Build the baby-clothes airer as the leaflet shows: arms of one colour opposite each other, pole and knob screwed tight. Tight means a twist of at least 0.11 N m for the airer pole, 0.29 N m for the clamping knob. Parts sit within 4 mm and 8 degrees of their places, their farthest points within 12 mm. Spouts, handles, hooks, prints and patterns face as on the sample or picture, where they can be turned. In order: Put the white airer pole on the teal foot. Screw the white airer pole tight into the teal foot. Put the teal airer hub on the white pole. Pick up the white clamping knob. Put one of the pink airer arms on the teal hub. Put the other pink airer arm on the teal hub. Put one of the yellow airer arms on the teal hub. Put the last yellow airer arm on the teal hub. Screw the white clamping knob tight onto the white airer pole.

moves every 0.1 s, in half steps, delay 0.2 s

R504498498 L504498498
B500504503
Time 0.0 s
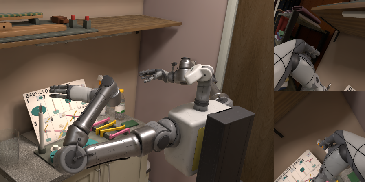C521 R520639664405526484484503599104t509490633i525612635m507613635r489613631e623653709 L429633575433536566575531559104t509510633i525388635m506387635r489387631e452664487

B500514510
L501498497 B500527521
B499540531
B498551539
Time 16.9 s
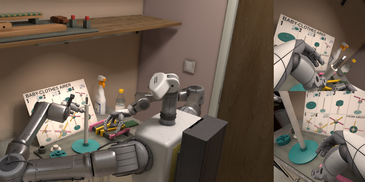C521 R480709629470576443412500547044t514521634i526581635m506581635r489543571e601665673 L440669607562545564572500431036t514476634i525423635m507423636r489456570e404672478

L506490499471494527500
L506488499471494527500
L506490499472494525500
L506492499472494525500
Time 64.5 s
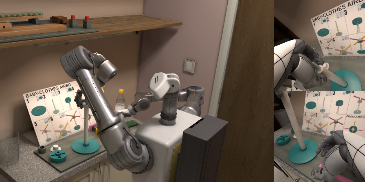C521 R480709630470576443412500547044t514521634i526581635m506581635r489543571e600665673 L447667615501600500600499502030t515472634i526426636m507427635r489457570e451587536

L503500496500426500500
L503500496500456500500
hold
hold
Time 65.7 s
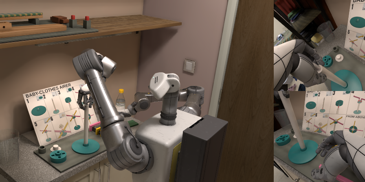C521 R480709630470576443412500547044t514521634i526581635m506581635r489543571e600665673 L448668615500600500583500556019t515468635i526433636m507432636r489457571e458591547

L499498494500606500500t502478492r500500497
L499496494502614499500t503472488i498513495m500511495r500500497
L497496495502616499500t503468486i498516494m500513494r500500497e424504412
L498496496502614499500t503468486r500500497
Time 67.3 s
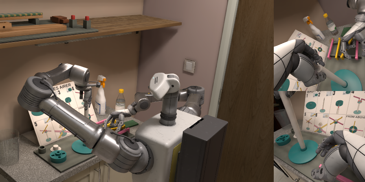C521 R480709630470576443412500547044t514521634i526581635m506581635r489543571e601665673 L448668615500600500498500400015t516465634i525434635m507434634r489453560e417611508

L501498497500488500500t500501500i500499500m500499500
L501498497500466500500
L501498497500442500500i500499500m500499500e546434518
L501498497498420501500t500500499i500499500m500499500
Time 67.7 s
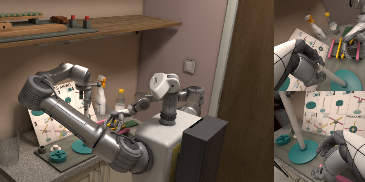C521 R480709630470576443412500547044t514521634i526581635m506581635r489543571e600665673 L448668615500600500509500400018t516467634i526433635m507433635r489453560e419608509

L503496496498408501500t500502500i500497500m500496500
L501496497499402503500t499505500i500493500m500495500r500501503
L499498498501400502500i500495500r500501506e589442573
L499498498499400503500
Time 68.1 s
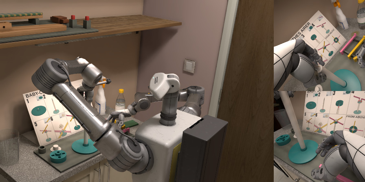C521 R480709630470576443412500547044t514521634i526581635m506581635r489543571e601665673 L448668615501600500558499418021t515468634i526431635m507431635r489453560e429596514

L500498496499400503500t500501500m500499501r500501506
L502498495499400503500r500502505
L500500496499400503500r500502504e565506584
L501500497498400501500
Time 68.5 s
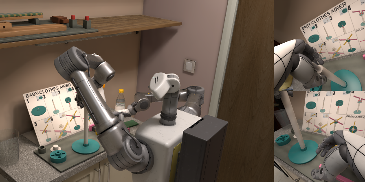C521 R480709630470576443412500547044t514521634i526581635m506581635r489543571e600665673 L448667615501600501597500475029t515472634i526427635m507427635r489455568e446586528

L503500496498402501500r500500501
L503500496497412499500r500500501
L503500496499426498500
L502500495500456500500
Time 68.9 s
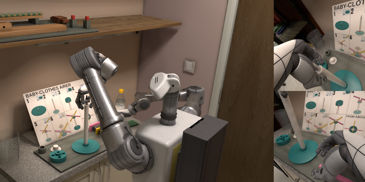C521 R480709630470576443412500547044t514521634i526581635m506581635r489543571e600665673 L448667615500600501590500543029t515472634i526427635m507427636r489456571e456589543

L502500495500482500500e509510518
hold
hold
L499498498500506500500t500499500i500502500m500502500
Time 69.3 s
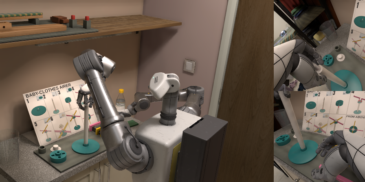C521 R480709630470576443412500547044t514521634i526581635m506581635r489543571e600665673 L448668615500600500575500566029t515472634i526427635m507427636r489457571e459593549

L499500498500510500500t501496500i500505500m500506500
L500498496500512500500
L502498495500520500500t501496500i500505500m500505500
L500498496500542500500t501497500
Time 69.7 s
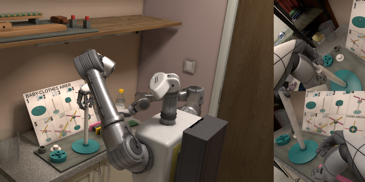C521 R480709630470576443412500547044t514521634i526581635m506581635r489543571e600665673 L448668615500600500578500563024t515470634i526430635m507430636r489457571e459593549

L500498496500568500500t501497500
L500498496500592500500t500494498i499503499m500504498
L500498496500606500500t502478492i498511496m499512494r500500497e456476428
L500498496502612499500t504466485i497517493m499518491
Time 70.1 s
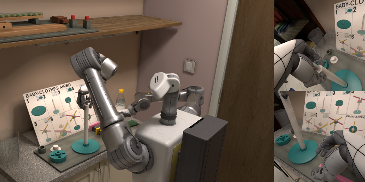C521 R480709630470576443412500547044t514521634i526581635m506581635r489543571e600665673 L448668615500600500597500522018t516468634i526434635m507434636r489457571e455588541

L500496496502614499500t503467486m499516492r500500497
L500496496502614499500t503468487i497516494r500500497e413522413
L500496496502616499500t503469487r500500497
L500496496502616499500t502472489i498515495m499515494r500500497
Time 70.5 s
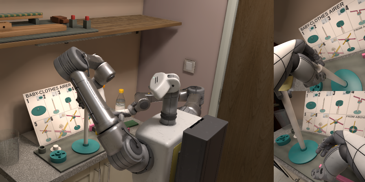C521 R480709630470576443412500547044t514521634i526581635m506581635r489543571e600665673 L448668615500600499589500454014t516465633i525435635m507435635r489457568e445587528

L498496496501612497500t502477491i499513496m500512495r500499497
L498496496501600497500t501481493i499511496m500511495r500499497
L499496498501584497500t500485495i498508497m500508496r500499497e433592477
L501496497502552499500t500489497i498506498m500507497r500499497
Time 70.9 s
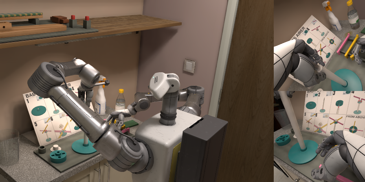C521 R480709630470576443412500547044t514521634i526581635m506581635r489543571e600665673 L448668615499600499529499404014t516465633i526435635m507435635r489456564e426598512

Lt499491498i499505499m500505498
L501496497501504497500t499491497r500499498
Lt500489497i499506498r500498499
Lt500490497i499505498
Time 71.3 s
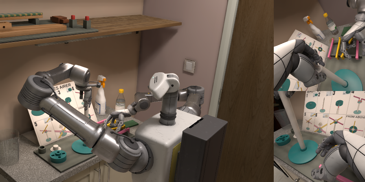C521 R480709630470576443412500547044t514521634i526581635m506581635r489543571e601665673 L448668615499600500498500400015t516466634i526435635m507435635r489455561e417610509

L500496496t500489497
Lt500487496i499506498m499507497
Lt500485495i499508497m499508496
L502494495t500484495
Lt500483494i498509497m500510496
Lt500481494i498510497
Lt500481494i498511497m500511496
Lt500481494
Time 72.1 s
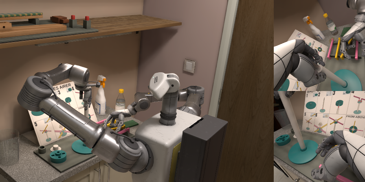C521 R480709630470576443412500547044t514521634i526581635m506581635r489543571e600665673 L448668615500600500498500400014t516466634i526435635m507435635r489453560e417611508

L501494497500498500500t500490497i499505498m500506498
L501496497500494500500t500500499i499500500m500500499
L503496496500478500500t500501500i500499500m500499500
L503496496500454500500i500499500
